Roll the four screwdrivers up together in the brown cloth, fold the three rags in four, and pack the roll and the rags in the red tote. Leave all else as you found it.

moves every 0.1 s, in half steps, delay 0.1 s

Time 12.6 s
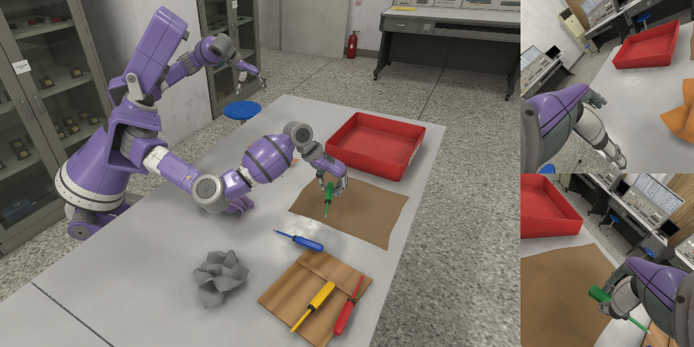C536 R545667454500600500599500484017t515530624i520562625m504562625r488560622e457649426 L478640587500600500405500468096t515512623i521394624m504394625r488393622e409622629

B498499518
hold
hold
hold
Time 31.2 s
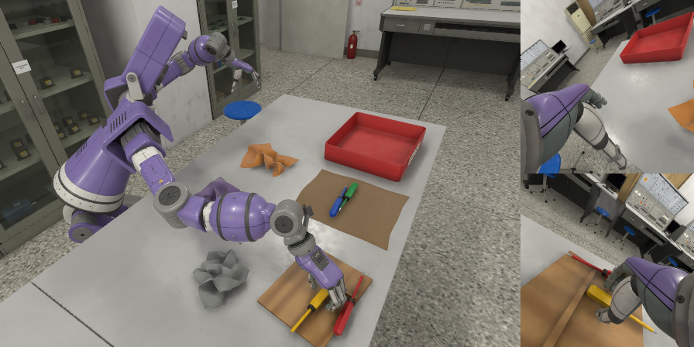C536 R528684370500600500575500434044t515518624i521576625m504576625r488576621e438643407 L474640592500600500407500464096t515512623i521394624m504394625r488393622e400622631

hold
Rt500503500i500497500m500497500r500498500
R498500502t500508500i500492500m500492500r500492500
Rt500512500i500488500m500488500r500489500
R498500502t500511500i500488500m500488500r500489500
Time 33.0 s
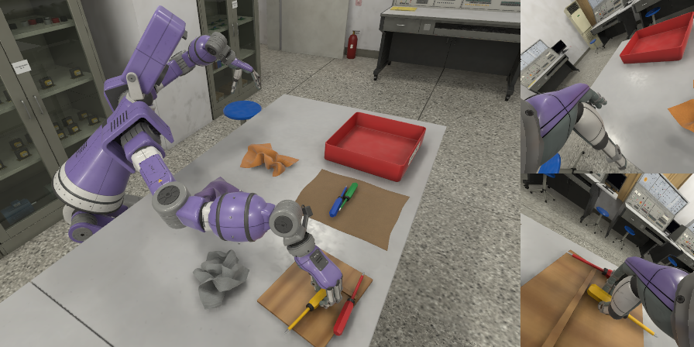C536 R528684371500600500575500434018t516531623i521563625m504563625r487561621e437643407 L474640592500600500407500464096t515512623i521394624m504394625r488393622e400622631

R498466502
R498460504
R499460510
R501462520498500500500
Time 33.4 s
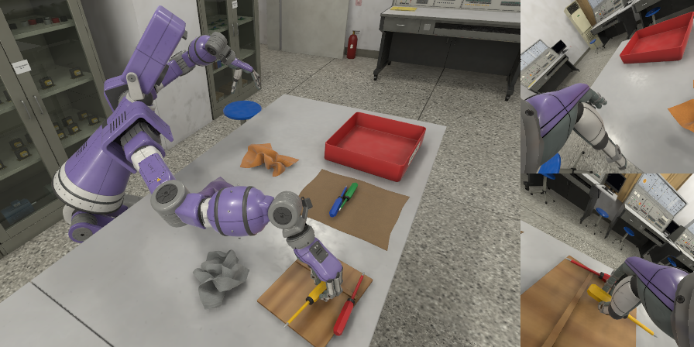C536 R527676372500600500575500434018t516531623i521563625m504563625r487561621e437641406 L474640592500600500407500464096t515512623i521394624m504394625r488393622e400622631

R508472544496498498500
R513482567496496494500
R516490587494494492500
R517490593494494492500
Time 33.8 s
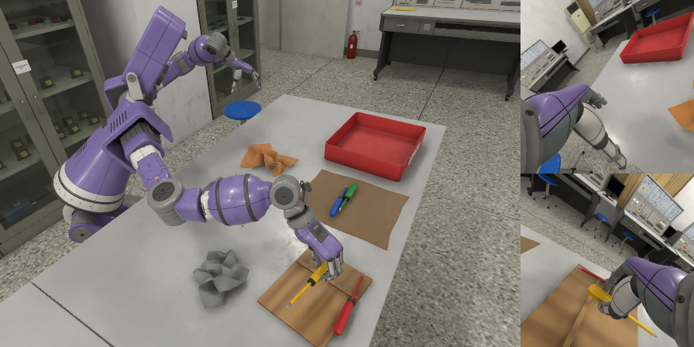C536 R530671384504600497577495436017t516531623i521563625m504563625r487561621e435638405 L474640592500600500407500464096t515512623i521394624m504394625r488393622e400622631

R519492599494492494500
R521492597496494492500t499517494
R519492595494494492500
R519490597494494492500
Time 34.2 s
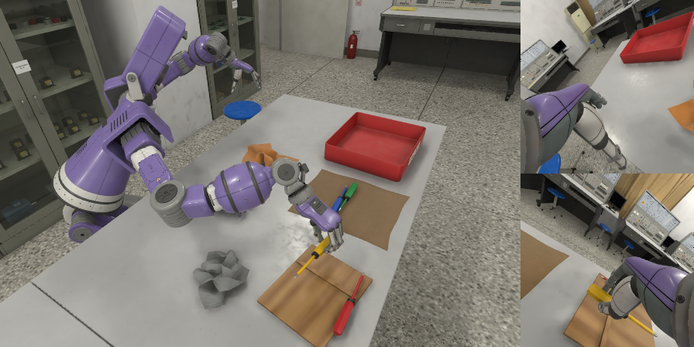C536 R534670404510599493579488440018t515531623i521563625m504563625r487561621e438643407 L474640592500600500407500464096t515512623i521394624m504394625r488393622e400622631

R519490599494492494500e533534528
R521492597494494494500e534532532
R521494595494494492500
R522498589494494492500
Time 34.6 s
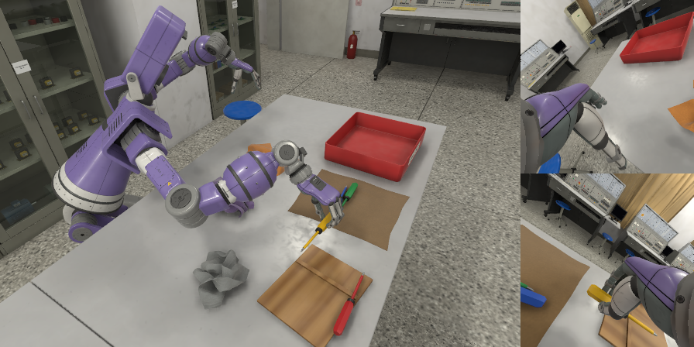C536 R538668424516598489581481444018t515530623i521563625m504563625r487561621e445649414 L474640592500600500407500464096t515512623i521394624m504394625r488393622e400622631

R522504585494494492500
R522510579494496492500
R524514577496496492500
R526514579496496492500
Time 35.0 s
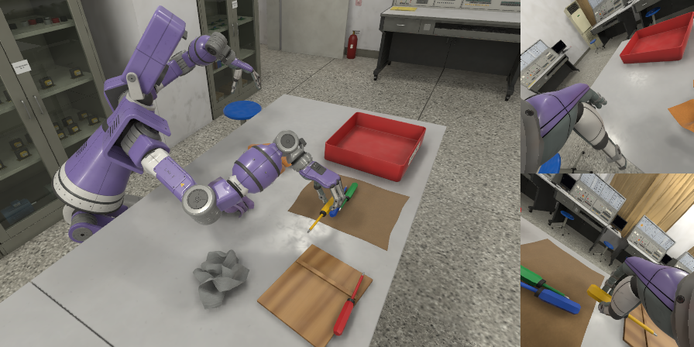C536 R543669439521597486581474447018t515530623i521563625m504563625r487561621e451654420 L474640592500600500407500464096t515512623i521394624m504394625r488393622e400622631

R524514577494496492500
R524512577494496492500
R524512575494496492500
R524514577496494492500
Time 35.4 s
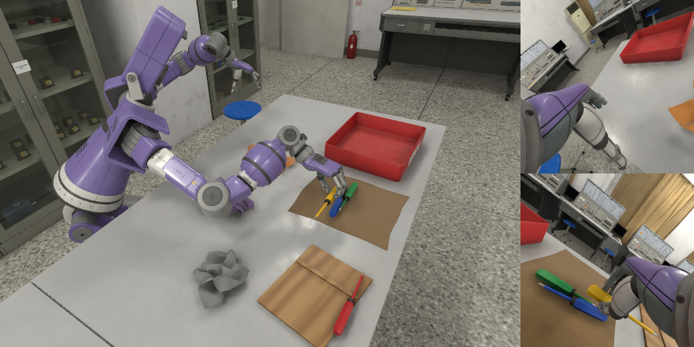C536 R548671455527595483581468450018t515530623i521563625m504563625r487561621e457660431 L474640592500600500407500464096t515512623i521394624m504394625r488393622e400622631

R524514577496494492500
R524514577494496492500e523510553
R522512571494496492500e521506551
R519510565496496492500e518506547
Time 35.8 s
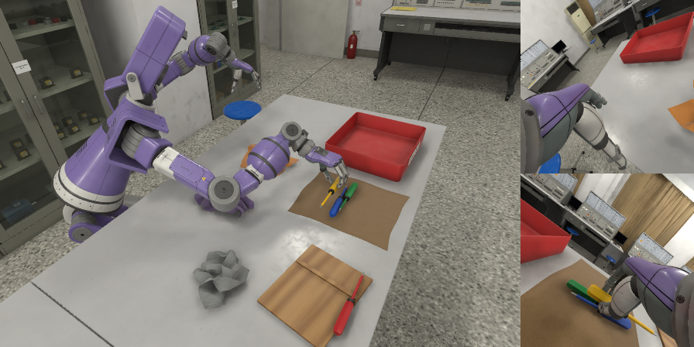C536 R553674471533592481580462454018t515530623i521563625m504563625r487561621e463663442 L474640592500600500407500464096t515512623i521394624m504394625r488393622e400622631

R514508549498498494500
R510506535498498496500
Rt499517495i499490497m501495498r501496499
R502500504
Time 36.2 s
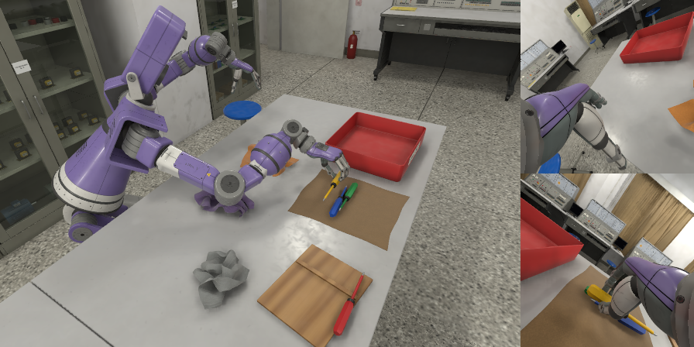C536 R556676480537591480580458457018t515530624i521563625m504563625r488561621e465664450 L474640592500600500407500464096t515512623i521394624m504394625r488393622e400622631

hold
hold
hold
hold
R502508498500498500500
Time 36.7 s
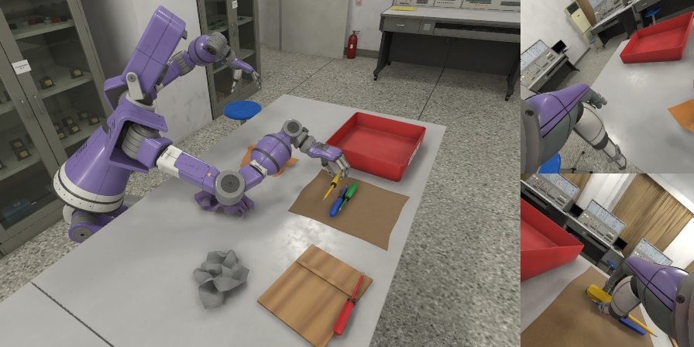C536 R556676480537591480580458457018t515530624i520563625m504563625r488561621e465664450 L474640592500600500407500464096t515512623i521394624m504394625r488393622e400622631

R506518496500496500500
R508526496502496498500
R508528496502496498500
R506524496502496498500
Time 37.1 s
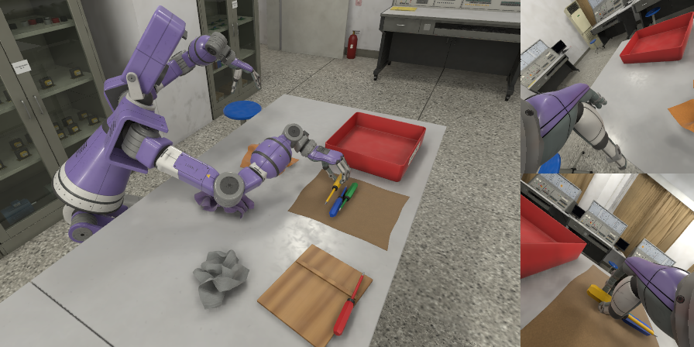C536 R558680479538591482580458458018t515530624i520563625m504563625r488561621e465665450 L474640592500600500407500464096t515512623i521394624m504394625r488393622e400622631

R504518496
R504516498
R502514498
R502510500
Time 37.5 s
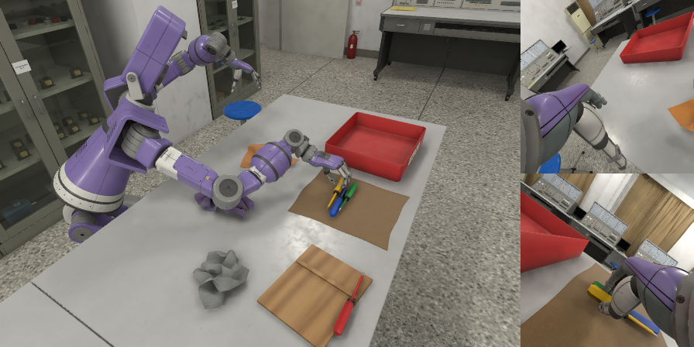C536 R559684479539590483581457459018t515530624i520563625m504563625r488561621e464667449 L474640592500600500407500464096t515512623i521394624m504394625r488393622e400622631

hold
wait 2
Rt500509497i500495498m500498499r500498499
Rt500501500i500499500m500499500r500499500
Rt500499500i500501500m500501500r500501500
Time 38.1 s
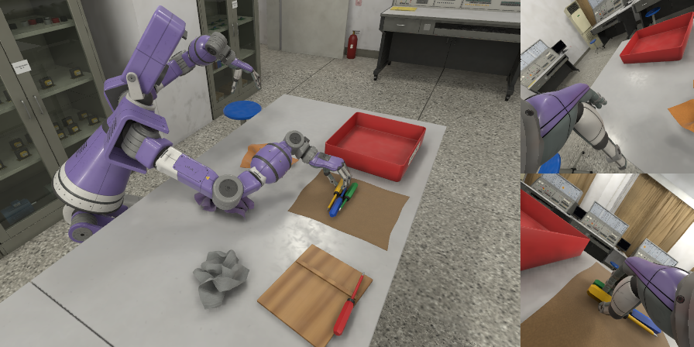C536 R559684479539590483581457459018t515529624i520563625m504563625r488561621e463667449 L474640592500600500407500464096t515512623i521394624m504394625r488393622e400622631

Rt500499500i500502500m500502500r500502500
Rt500499500i500503500m500503500r500503500
Rt500498500i500503500m500503500r500504500
Rt500495500i500505500m500506500r500509500
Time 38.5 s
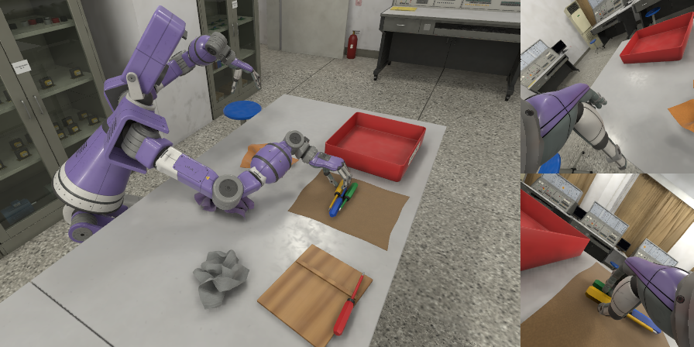C536 R559684479539590483581457459023t515528624i520566625m504565625r488563621e463667449 L474640592500600500407500464096t515512623i521394624m504394625r488393622e400622631

Ri500505500
hold
hold
Ri501500500
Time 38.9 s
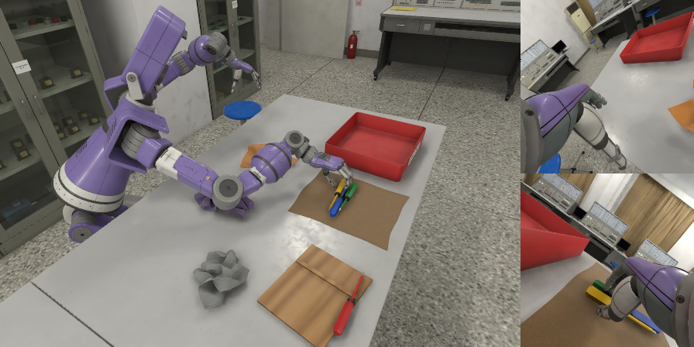C536 R559684479539590483581457459032t515523624i521571625m504570625r488571621e463667449 L474640592500600500407500464096t515512623i521394624m504394625r488393622e400622631

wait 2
R496490502t500495500i500504500m500505500r500504500
R490480503
R488472503
R486468503
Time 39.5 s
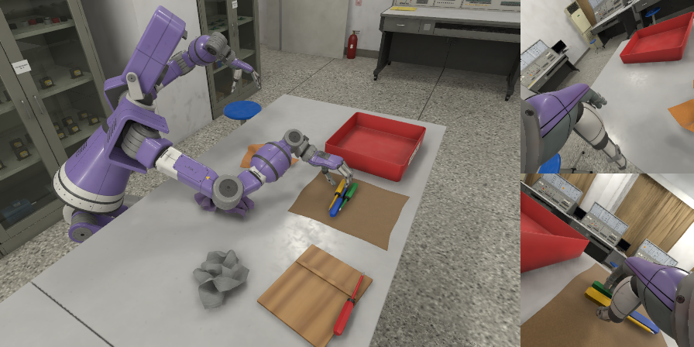C536 R558682479539590483581457459039t515520624i521574625m504574625r488574621e464667449 L474640592500600500407500464096t515512623i521394624m504394625r488393622e400622631

R486466499
R484466493500500502500e501484484
R483474471
R483480447502502504500
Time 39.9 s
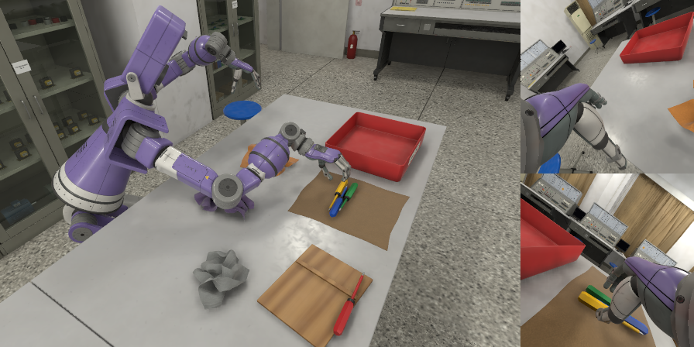C536 R555675479539591483581458459042t515519624i521575625m504575625r488575621e464664445 L474640592500600500407500464096t515512623i521394624m504394625r488393622e400622631

R480484423502502506500
R478486411502502506500
R479486403502504506500
R481488405502504506500
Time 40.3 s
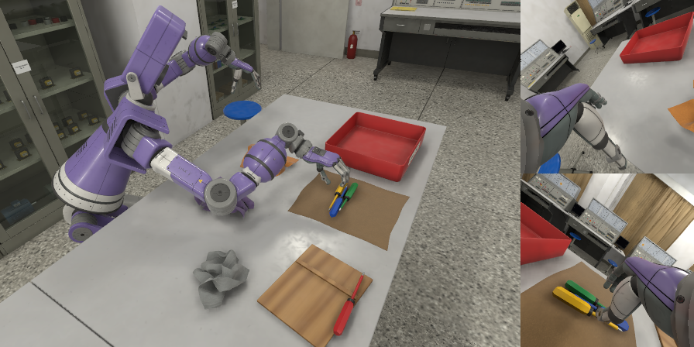C536 R551672465536592483582461458042t515519624i521575625m504575625r488575621e460662436 L474640592500600500407500464096t515512623i521394624m504394625r488393622e400622631

R481486405502504506500e463468434
R479486403502504506500
R479486403502504506500
R479488403502502506500
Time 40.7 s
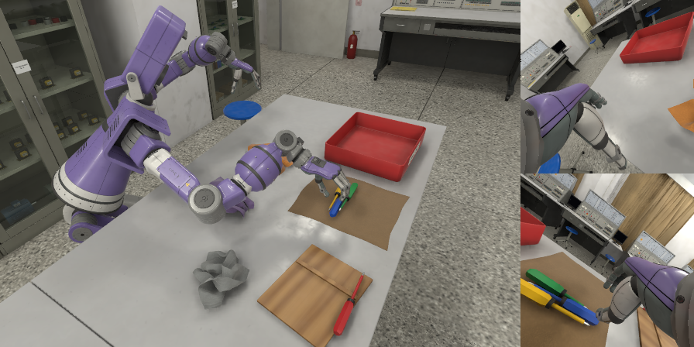C536 R546669442531594484582465455042t515519624i521575625m504575625r488575621e450655419 L474640592500600500407500464096t515512623i521394624m504394625r488393622e400622631

R481488405502502506500
R481490403502504504500
R485498409502504504500
R489504409
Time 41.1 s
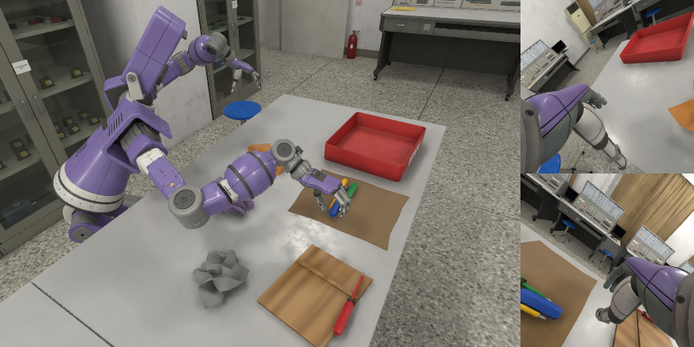C536 R542667423527595484582469453042t515519624i521575625m504575625r488575621e441647410 L474640592500600500407500464096t515512623i521394624m504394625r488393622e400622631

R491510409
R491510409
R490510411502502502500
R492510412
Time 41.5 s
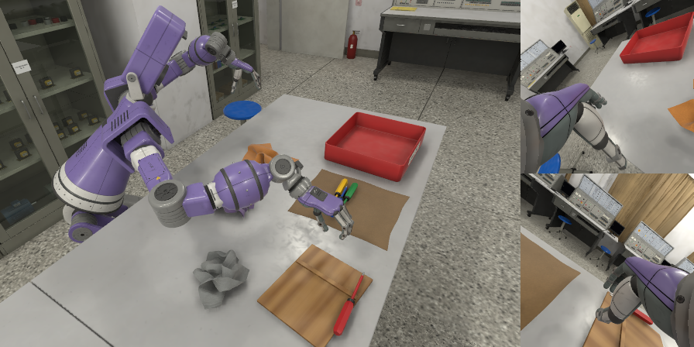C536 R540669406526595484582470452042t515519624i521575625m504575625r488575621e434638405 L474640592500600500407500464096t515512623i521394624m504394625r488393622e400622631

R492512412
R493510410
R490508413500502500500
R492510412
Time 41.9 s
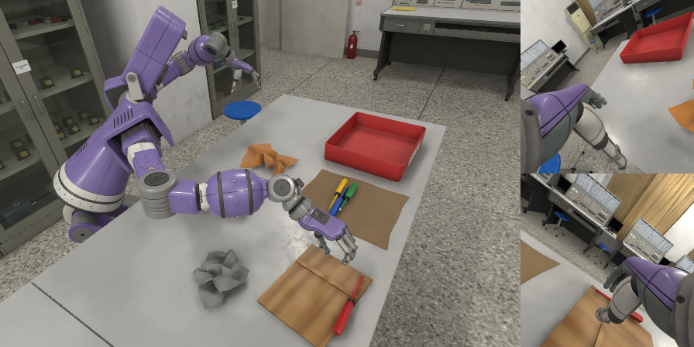C536 R538671388525596485582471451042t515519624i521575625m504575625r488575621e430629403 L474640592500600500407500464096t515512623i521394624m504394625r488393622e400622631

R492512412500502502500
R492512412
R492510419
R494508428
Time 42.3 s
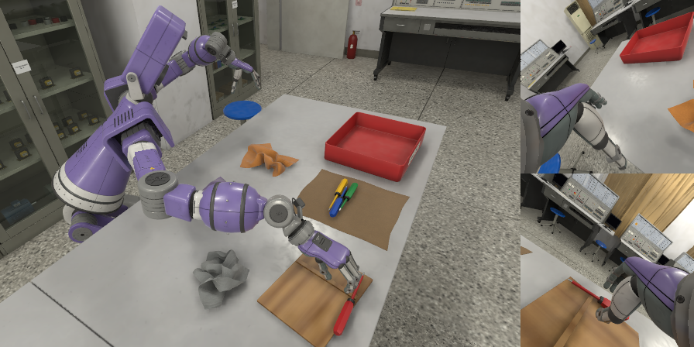C536 R536673368524596485582472450042t515519624i521575625m504575625r488575621e432633403 L474640592500600500407500464096t515512623i521394624m504394625r488393622e400622631

R497506448500500500500
R498506466
R499502482500502502500
hold
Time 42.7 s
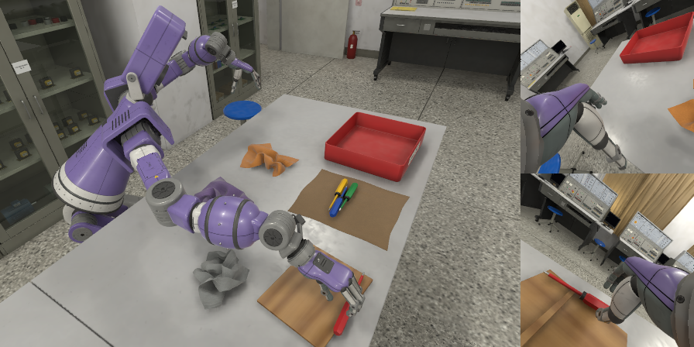C536 R535674358524596486582472450042t515519624i521575625m504575625r488575621e435639405 L474640592500600500407500464096t515512623i521394624m504394625r488393622e400622631

hold
hold
R502506496500500502500
R506512492502500504500
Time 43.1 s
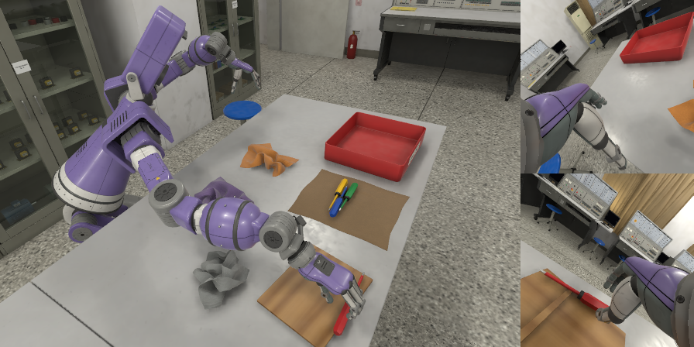C536 R535674357523596486582473449042t515519624i521575625m504575625r488575621e436640406 L474640592500600500407500464096t515512623i521394624m504394625r488393622e400622631

R510518491504500506500
R512522493506500506500
R510522497504500506500
R508520498
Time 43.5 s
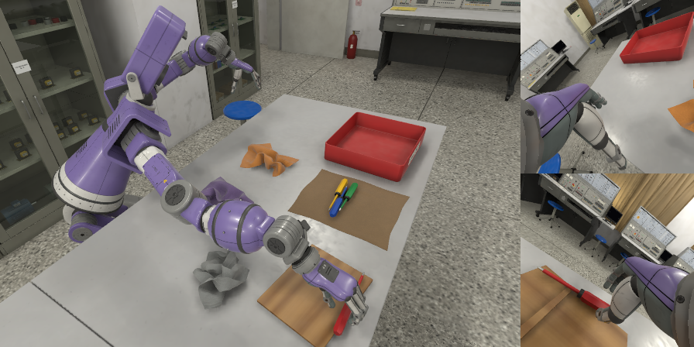C536 R537678356519598489583478449042t515519624i521575625m504575625r488575621e446643413 L474640592500600500407500464096t515512623i521394624m504394625r488393622e400622631

R504516498500500502500
R502516498
R502518498
R504516498
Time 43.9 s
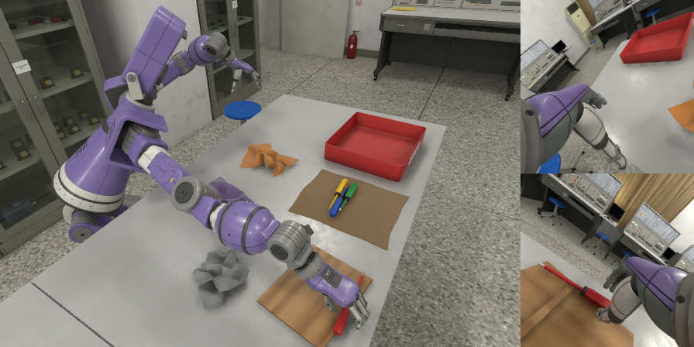C536 R538682356518598489583479449042t515519624i521575625m504575625r488575621e448643415 L474640592500600500407500464096t515512623i521394624m504394625r488393622e400622631

hold
hold
R500502500
hold
hold
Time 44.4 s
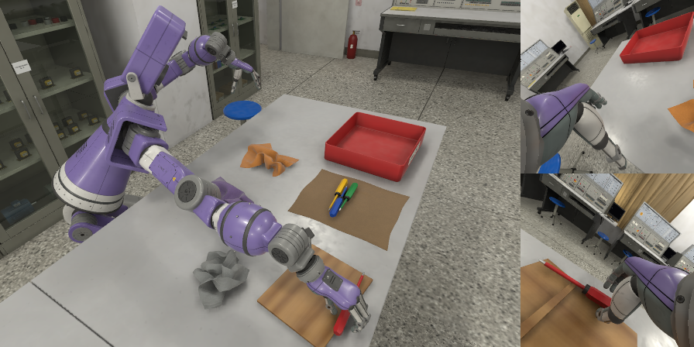C536 R538683355518598489583479449042t515519624i521575625m504575625r488575621e450643416 L474640592500600500407500464096t515512623i521394624m504394625r488393622e400622631

hold
R500502498
Rt500500501
hold
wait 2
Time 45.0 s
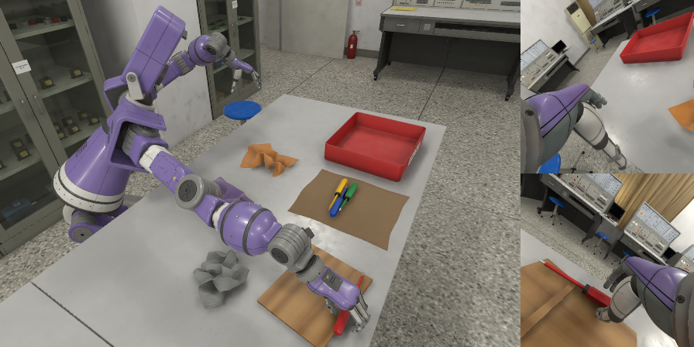C536 R538683355518598489583480449041t516519625i521575625m504575625r488575621e450642416 L474640592500600500407500464096t515512623i521394624m504394625r488393622e400622631

Rt499503500i500498500m500498500r500497500
R500504498t499509499i500492500m500492500r500492500
Rt499513499i500488500m500489500r500488500
Rt500512500i500488500m500489500r500488500
Rt500501500i500499500m499500500r500495500
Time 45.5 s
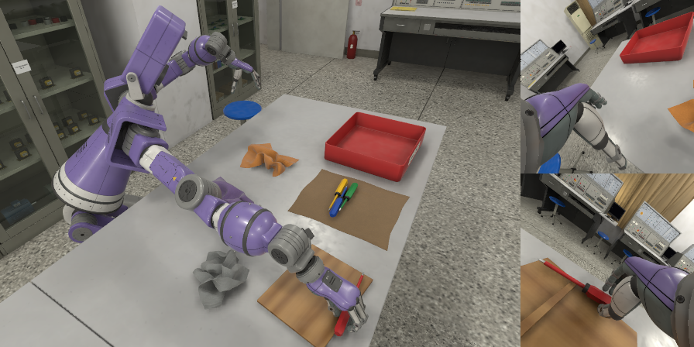C536 R538684355517598489583479449020t515529624i521564626m504565625r488564622e450643416 L474640592500600500407500464096t515512623i521394624m504394625r488393622e400622631

Rt501507498i500497499m500500499
Rt501516495i499492497m500498499r500498499
Rt502519493i499489496m501495498r500496499
hold
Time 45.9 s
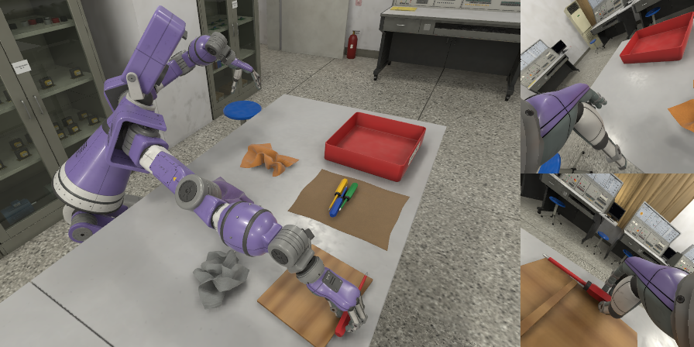C536 R538684355518598489583479449018t515532624i521565625m504565625r488563622e450643416 L474640592500600500407500464096t515512623i521394624m504394625r488393622e400622631

R500500500t501518494i500487496m500494499
Rm500495499r500496499
R500502502
hold
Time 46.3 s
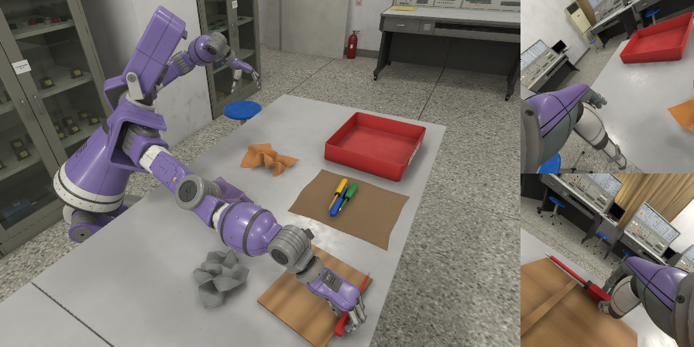C536 R538684355518598489583479449018t516532624i521564625m504564625r487562622e450643416 L474640592500600500407500464096t515512623i521394624m504394625r488393622e400622631

hold
hold
hold
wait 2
R498490500
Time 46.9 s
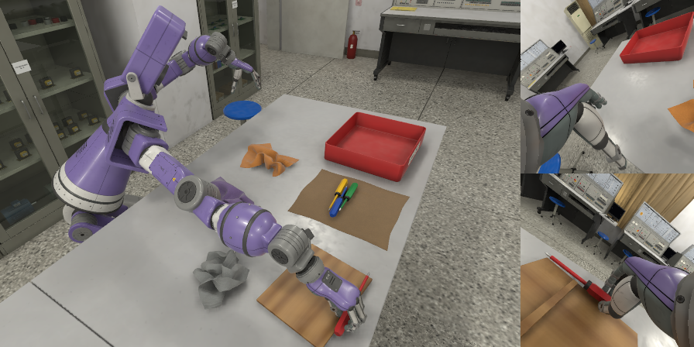C536 R538684355518598489583479449018t516532624i521564625m504564625r487561622e449643416 L474640592500600500407500464096t515512623i521394624m504394625r488393622e400622631

R496480502
R494470506
R494464508t499518494
R494464510
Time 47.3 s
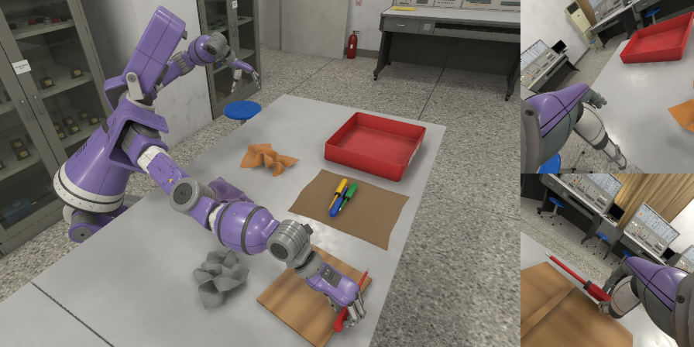C536 R537679356518598489583479449018t516531624i521564625m504564625r487561622e446643413 L474640592500600500407500464096t515512623i521394624m504394625r488393622e400622631

R493466514
R494474532498498498500
R495478550498498496500
R498482574496498494500
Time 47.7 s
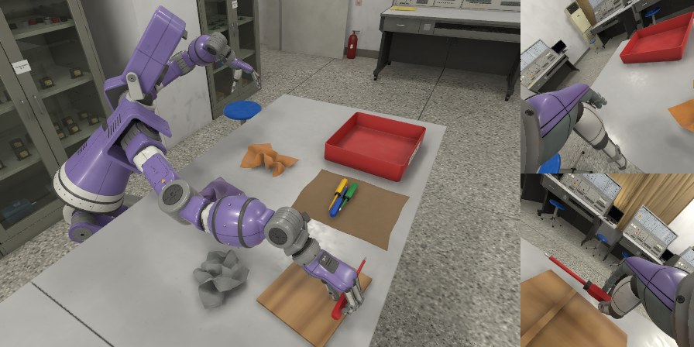C536 R536673362519597488583477449018t515531624i521564625m504564625r487561622e437641407 L474640592500600500407500464096t515512623i521394624m504394625r488393622e400622631

R499484592498498494500e448418467
R499490606498496494500e463416482
R497492602498498494500
R499492602498498494500
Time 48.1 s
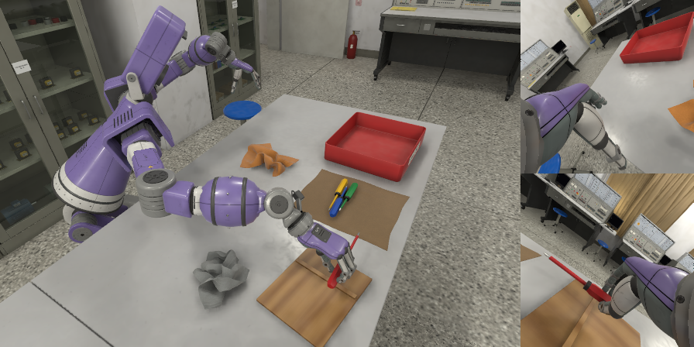C536 R536671379523596486583473451018t515531624i521564625m504564625r487561622e430629403 L474640592500600500407500464096t515512623i521394624m504394625r488393622e400622631

R499486600498498494500
R499488598498496494500
R501488598496496494500
R501494596498498494500
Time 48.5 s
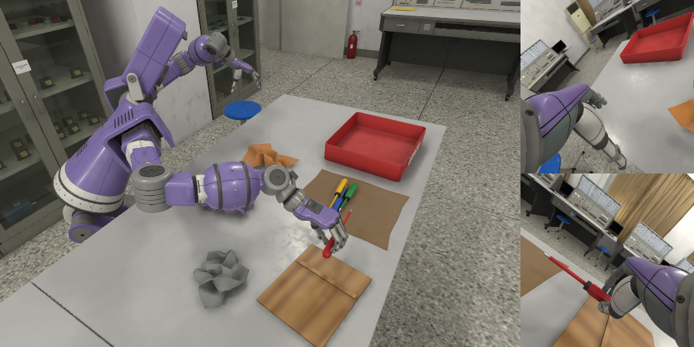C536 R536668402528595484582467454018t515531624i521564625m504564625r487561622e429626402 L474640592500600500407500464096t515512623i521394624m504394625r488393622e401622631

R503502594498498494500
R506508584498498496500
R506512582498496496500
R506514580e533574526
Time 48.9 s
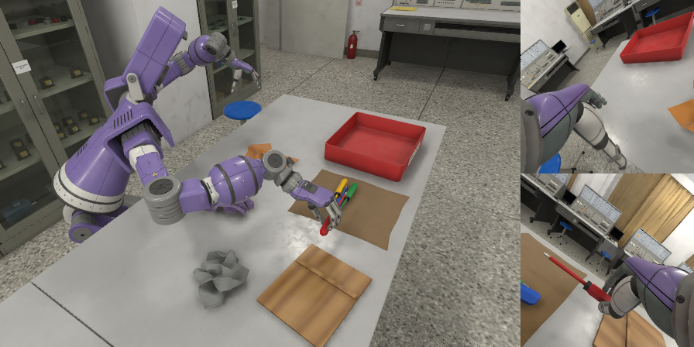C536 R537669421532593483582464455018t515531624i521564625m504564625r487561622e434640405 L474640592500600500407500464096t515512623i521394624m504394625r488393622e401623631

R506514582498498496500e538568534
R508514586498498496500t499518494m500495498r501496499e540564540
R506516584498498496500
R506514582498498496500
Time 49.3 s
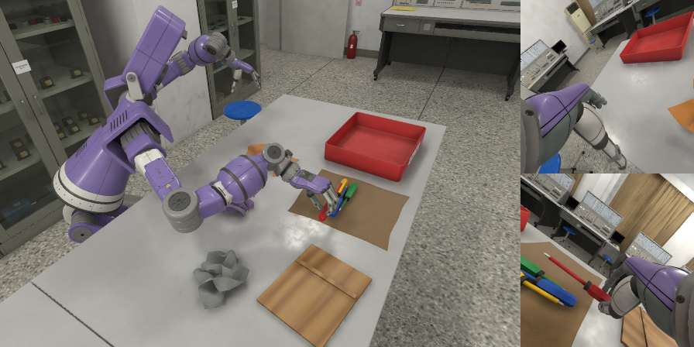C536 R539672438535592482581461457017t515531624i521563625m504563624r488561622e442653412 L474640592500600500407500464096t515512623i521394624m504394625r488393622e400622631

R506514580498498498500
R506514580498496498500
R506512570498498496500
R503510554
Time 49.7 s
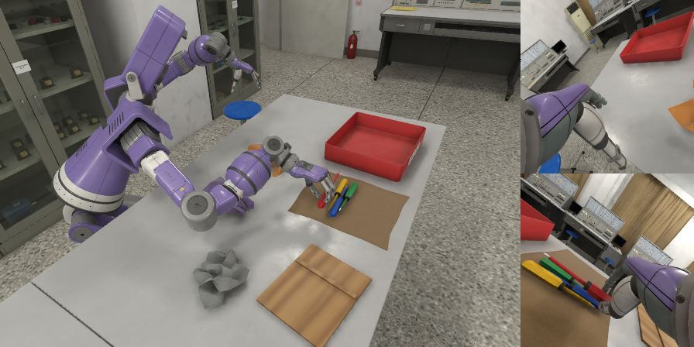C536 R540675452536591481581459459017t515531624i521563625m504563624r488561622e448660420 L474640592500600500407500464096t515512623i521394624m504394625r488393622e400622631

R502506534500498498500
R501502516
hold
hold
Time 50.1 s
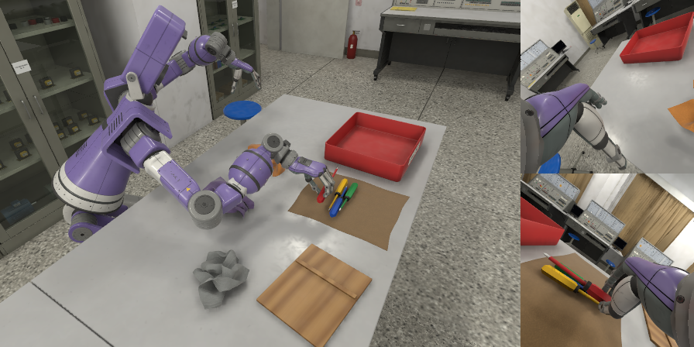C536 R540676459538591482581458460017t515531624i521563625m504563624r488561622e451664425 L474640592500600500407500464096t515512623i521394624m504394625r488393622e400622631

R500502500
hold
R502510498498500502500
R506518494494500504500
R508526492494500504500
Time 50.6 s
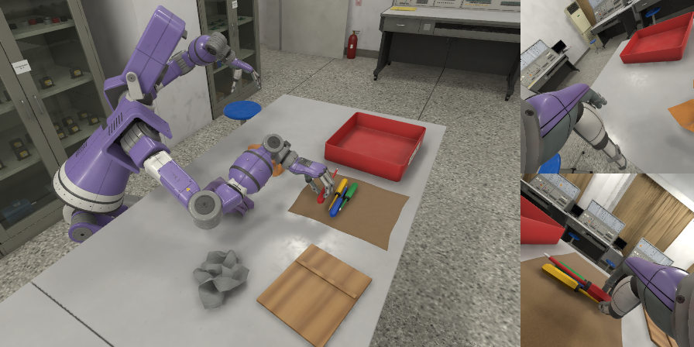C536 R541678458537591480582458460017t515531624i521563625m504563624r488561622e451664426 L474640592500600500407500464096t515512623i521394624m504394625r488393622e400622631

R508526494494500504500
R506524494
R504520496496500502500
R502518498
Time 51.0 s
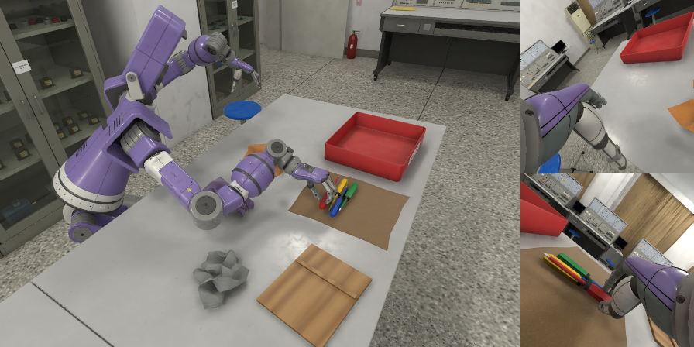C536 R542682457535591477582458461017t515531624i521563625m504563624r488561622e451666426 L474640592500600500407500464096t515512623i521394624m504394625r488393622e400622631

R502516498e500498498
R500510498
hold
hold
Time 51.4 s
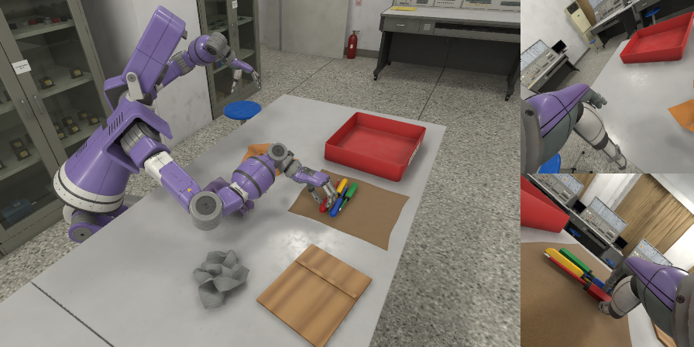C536 R542685457535591476583458462017t515531624i521563625m504563624r488561622e450666426 L474640592500600500407500464096t515512623i521394624m504394625r488393622e400622631

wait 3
R500498502
Rt498518494i499489497r501495498
hold
hold
Rt499509497i500495498m500498499r500498499
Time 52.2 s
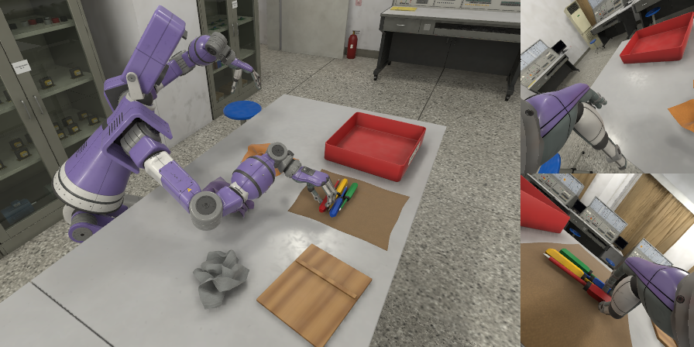C536 R542685457535591476583458462018t515531624i521563625m504563624r488561621e451666426 L474640592500600500407500464096t515512623i521394624m504394625r488393622e400622631

Rt501500500i501500500m500501500r499500500
Rt500499500i500501500r500501500
Rt500499500i500502500m500502500r500502500
Rt500499500i500502500m500503500r500503500
